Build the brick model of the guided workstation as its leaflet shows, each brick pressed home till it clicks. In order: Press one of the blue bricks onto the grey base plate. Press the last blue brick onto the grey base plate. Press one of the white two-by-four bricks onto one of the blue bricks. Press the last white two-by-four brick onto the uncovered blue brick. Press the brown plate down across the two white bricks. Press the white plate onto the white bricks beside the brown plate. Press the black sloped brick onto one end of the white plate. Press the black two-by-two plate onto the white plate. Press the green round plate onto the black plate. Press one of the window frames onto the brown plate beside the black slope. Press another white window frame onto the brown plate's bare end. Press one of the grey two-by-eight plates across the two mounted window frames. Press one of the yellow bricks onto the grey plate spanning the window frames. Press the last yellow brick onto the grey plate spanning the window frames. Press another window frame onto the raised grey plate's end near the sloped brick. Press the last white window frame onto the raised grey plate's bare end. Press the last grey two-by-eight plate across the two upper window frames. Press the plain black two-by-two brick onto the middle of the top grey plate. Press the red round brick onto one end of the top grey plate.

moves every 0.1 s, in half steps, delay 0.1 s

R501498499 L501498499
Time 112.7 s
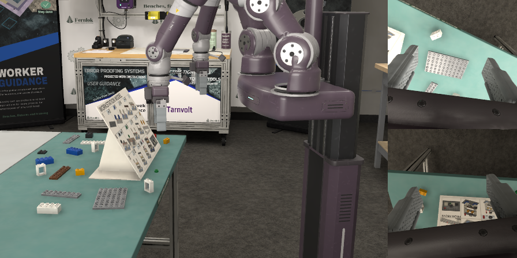C514 R508587743500600499515499401094e529472709 L474593618501600500516499401094e515482600

R501504499 L501504499
R503516497e499520501 L504518498e500518500
R503532497e500536500 L504534498e501536501
R501544499e500546503 L501544499e499546501
R503548500e497548506 L501548499e496548502
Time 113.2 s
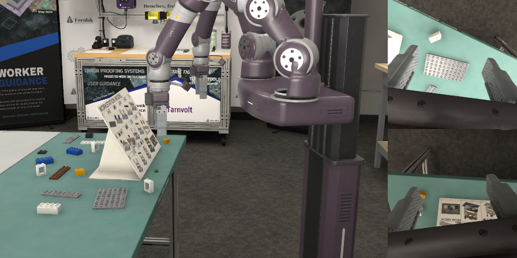C514 R508593743500600499515499401094e529476710 L475599618501600499516499401094e515486600

R503544500e499546504 L501544499e499544501
R501536499e501540499 L501536499e503540500
R501520499e504530493 L501522499e507530498
R503506497 Le504512498
hold
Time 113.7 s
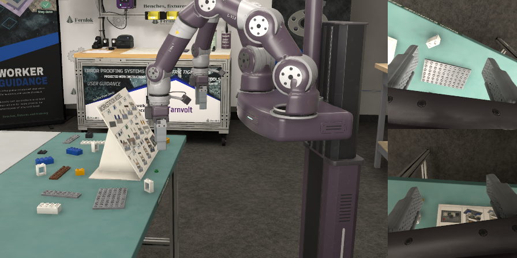C514 R508602744500600499515499401094e529487710 L474609618501600500516499401094e515497600

hold
hold
hold
R486480474500498508500 L520490469501492501500
R470462446498494517500 L539478439501482501500
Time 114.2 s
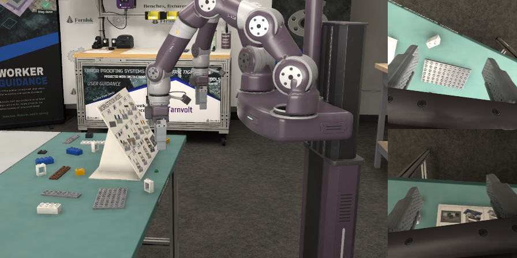C514 R508602743500600499515499401094e529488710 L475608618501600500516499401094e515497600

R455442419496490526500 L556468411501472501500
R444432404493488534500 L566464395500464500500
R440428397491486540500 L570462388499458499500
R438428398488484543500 L571462386499454499500
R443432405486484539500 L572462387499450499500
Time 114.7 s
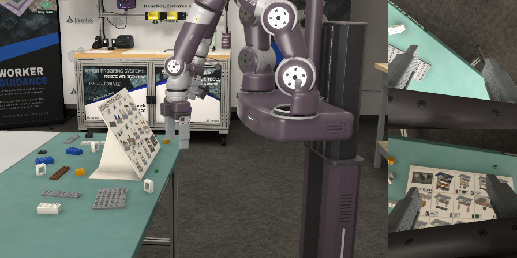C514 R494586720472596494525501403094e536477692 L490599592499600501546501411094e526484585

R449438416487486532500 L572462387499448499500
R461450433490490523500 L571462389497446497500
R473464449494494516500 L571462386497444497500
R486480474 L572462385497442497500
R495492490 L572462385497444497500
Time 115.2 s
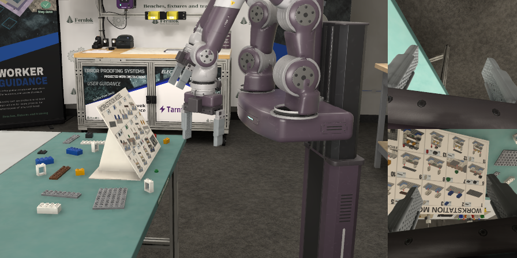C514 R483574702453587485533501406094e544473679 L509589562499600502583502444094e545474570

L570462388497446497500
R500498500499500501500 L572462387497448497500
L572462387496450496500
Re491488510 L571462389497454494500e517498494
Re491490510 L566464395498460496500e516496482
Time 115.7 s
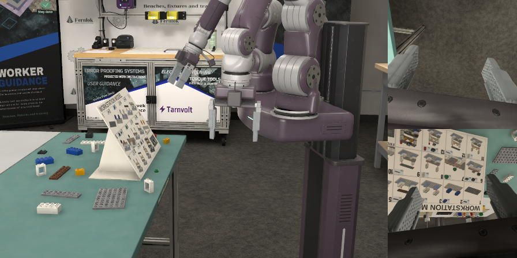C514 R482573702453586484533500406094e544473678 L527579533499600502599502489094e560469565

L560466404497466497500
R500500500500500500500 L547474424496476496500
L534482445496484496500
L518490471497492497500
L507496490
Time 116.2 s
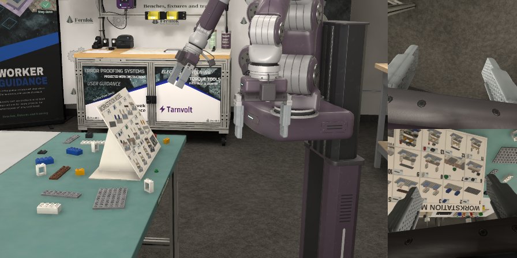C514 R483573702453586483533500406094e543471680 L539572512499600501599501514094e563469560

L501498499
hold
hold
B502495505
B507485513
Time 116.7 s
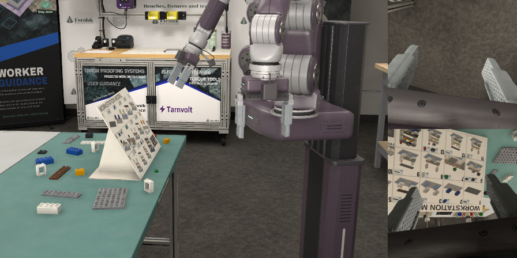C514 R482573702453587483533500406094e543471680 L540572512500600500599500514094e563469560

B512474522
B517465531
B522458539
B526450545
B528445550
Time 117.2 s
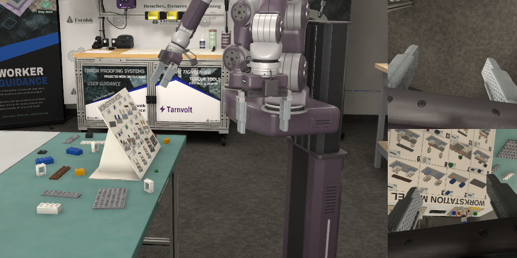C514 R463573707455586478543500410094e528471690 L541572524500600500597500524094e559469572

B529443552
B530442553
B530443552
B529444551
B526449547
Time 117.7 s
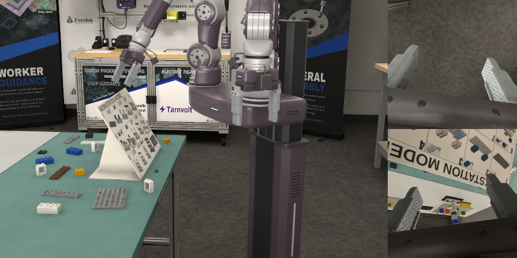C514 R427573710460586470560500420094e495471705 L539572546500600500590500543094e548469596

L503500497 B523454541
B519462534
B513472525
B508482517
B504492508
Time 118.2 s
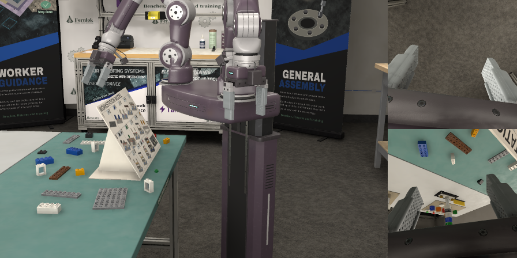C514 R402574708465587465570500429094e469471713 L535572560500600500584500554094e537469612

hold
hold
hold
hold
hold
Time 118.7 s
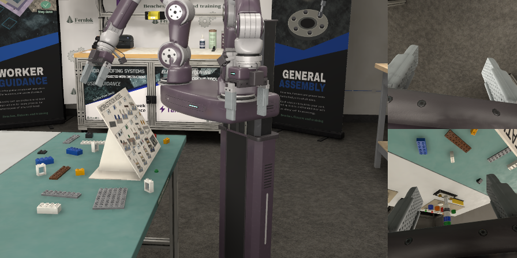C514 R402573707464587465571500429094e466471713 L536572560500600500584500555094e535469613

hold
hold
R481524497503502497460
R457554494507504493460
R434580492511506488472
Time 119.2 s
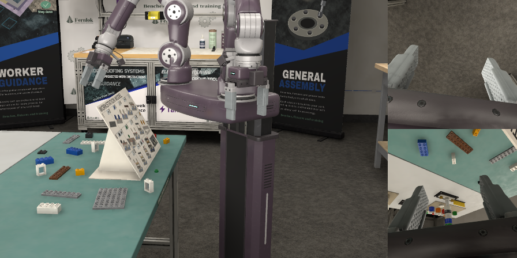C514 R399577707466588466570500429061e463472714 L536572560500600500584500555094e535469613

R423596492513508485500
R419604491518512484500
R420606490519512482500
R422602488519512479500
R420602490519512479500
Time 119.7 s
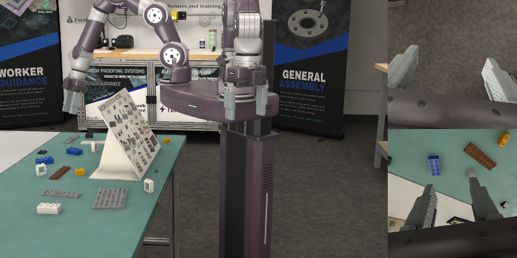C514 R379603705480596482564499423048e432487713 L535572560500600500584500555094e535469613

R420602490519512482500
R423602490518512484500
R430596491515510484500
R442586493511508488500
R460572496508506494500
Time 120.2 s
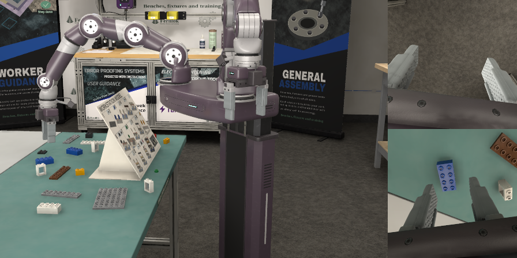C514 R358631702498600497556499417048e408518706 L535572560500600500584500555094e535469613

R480554498504504498500
R494530500
hold
hold
R500498500
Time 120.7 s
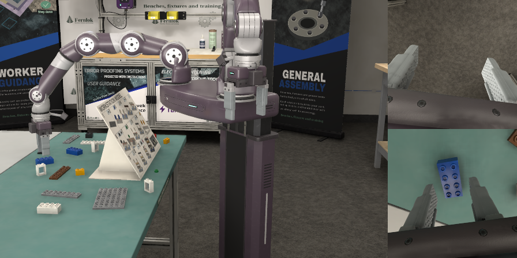C514 R354640702500600500554500416048e403533704 L535572560500600500584500555094e535469614

hold
hold
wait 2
R503496500
hold
hold
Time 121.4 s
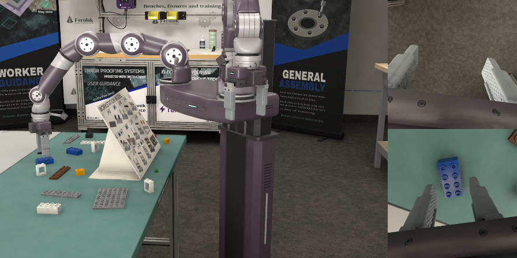C514 R354640701500600500554500416048e403533704 L535572560500600500584500555094e535469613

hold
R502512504500502500500
R502526507
R503536506500502500500
R501536501
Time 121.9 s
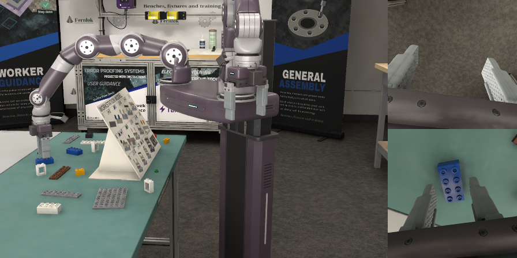C514 R354644702500600500554500416048e403536704 L535572560500600500584500555094e535469613

R503526500
R501512501
hold
hold
hold
R501498499500500500460
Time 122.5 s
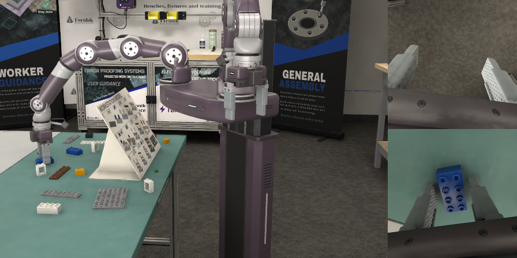C514 R354649702500600500553500415048e403542704 L535572560500600500584500555094e535469614

R501498499500500500460
R503498500500500500463
hold
R503480500
R503448497500502500500
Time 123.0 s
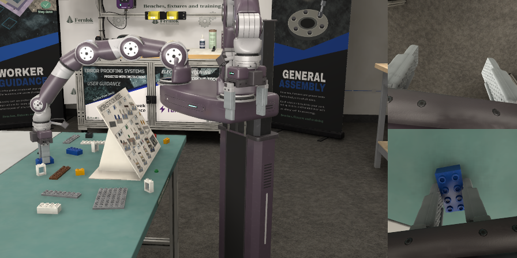C514 R355649702500600500553500415030e403542704 L535572560500600500584500555094e535469613

R510424474500504500500
R524420438500508500500
R536436403501510499500
R542466385500512497500
R546488375499514499500
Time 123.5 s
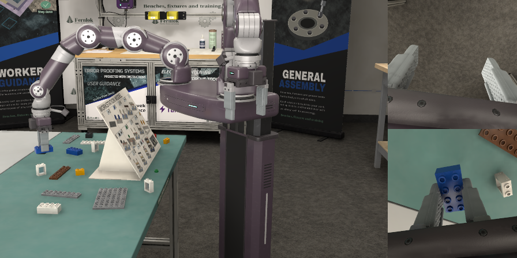C514 R358633690499600501548501412030e406525697 L535572561500600500584500555094e535469614

R548498373499514499500
R552498377499514499500
R559498378497516500500
R572498385497516500500
R586500397499516499500
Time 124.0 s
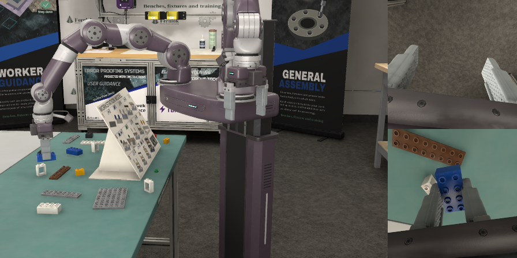C514 R371632657500600501536501407030e413522676 L535572560500600500584500555094e535469614

R600500413499516499500
R614500428499516499500
R623498442499516499500
R628498451499516499500
R628500457499516499500e560474449 Le500502500
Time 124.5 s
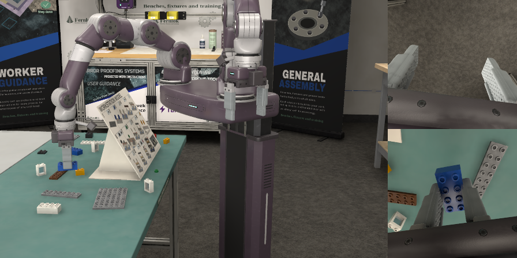C514 R398632635499600501521501402030e428516660 L535572560500600500584500555094e535469614

R630502458499514499500
R621516461498512496500
R606534466498510496500
R574548478499508499500
R540554488
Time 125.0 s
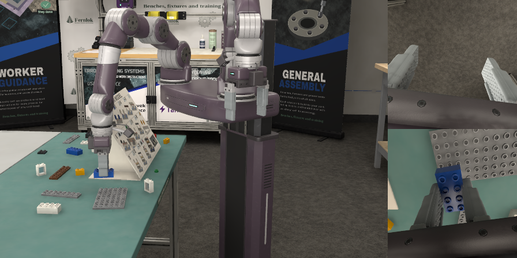C514 R430635624500600501509501400030e444514647 L535572560500600500584500555094e535469614

R515542498499502499500
R504520501
hold
hold
hold
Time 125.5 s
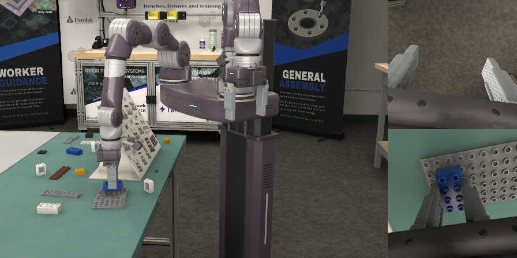C514 R435644622500600500507500400030e446521643 L535572560500600500584500555094e535469614

R499500507
R495502512
R495504512501500501500
R498506509
R499508504
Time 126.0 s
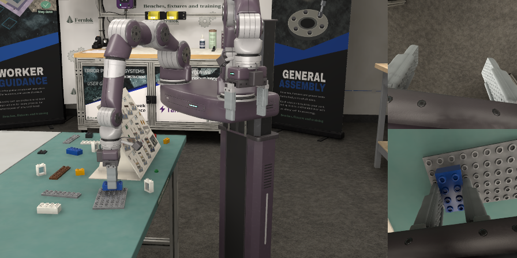C514 R434645623500600501507501400030e446521643 L535572560500600500584500555094e535469614

R499506501
R500506503
R500504503
hold
hold
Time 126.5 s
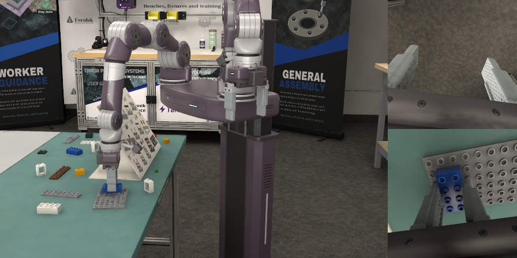C514 R434647624499600501507501400030e445523642 L535572560500600500584500555094e535469614

R500508503
R501514501
R501520501
R501524501
R501520501
R500518503
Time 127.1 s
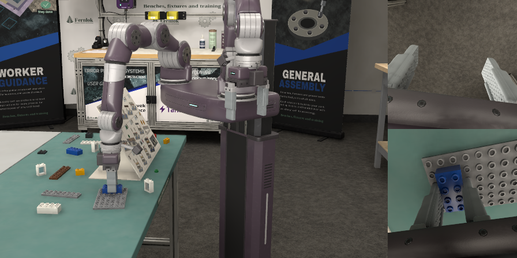C514 R434648624499600501507501400031e445524642 L536572561500600500584500555094e535469613

R500510503
R502502504
R502500504
hold
R501500501
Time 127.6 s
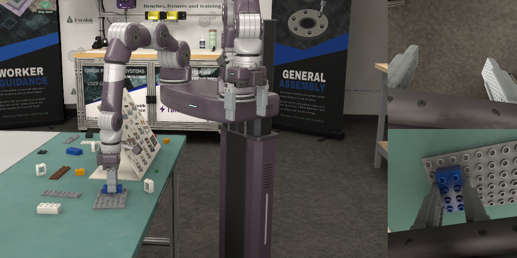C514 R434648624499600501507501400030e445524642 L535572560500600500584500555094e535469614

hold
R500500503501500499518
R500500503
hold
hold
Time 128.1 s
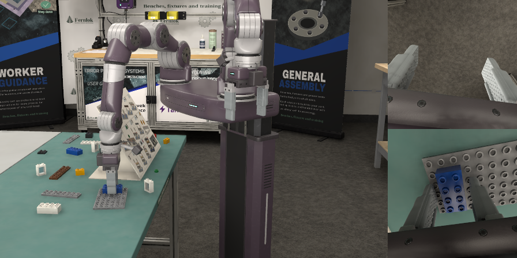C514 R434648624500600502507502400048e445524642 L535572560500600500584500555094e535469614

R500492503
R496464504497500500500
R483438509
R446442530499504499500
R406460550500510500500
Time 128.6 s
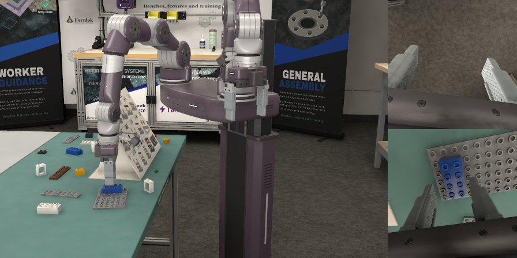C514 R431639625500600500506500400048e445518645 L535572560500600500584500555094e535469614

R384480562500514500500
R377492564500514500500
R377498564501514501500
R377498564501516501500
R377498567501518501500
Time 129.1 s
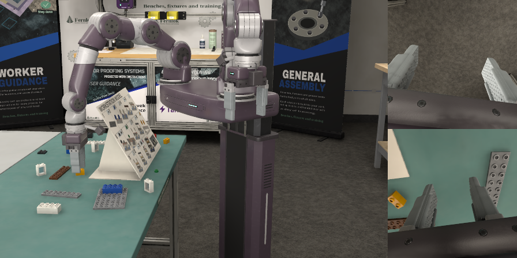C514 R400636640501600500494500400048e427516660 L535572560500600500584500555094e535469614

R377498570501518501500
R391500582501518501500
R407498597500518503500
R432498614502518504500
R460498628503518503500
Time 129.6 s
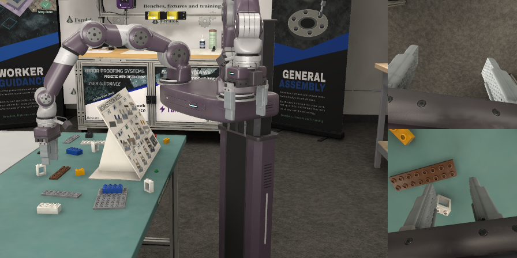C514 R371635662501600499477500403048e412523677 L535572560500600500584500555094e535469614

R488498635501518501500
R507498641501520501500
R515498641501518501500
R519500636500516500500
R521500638501516499500
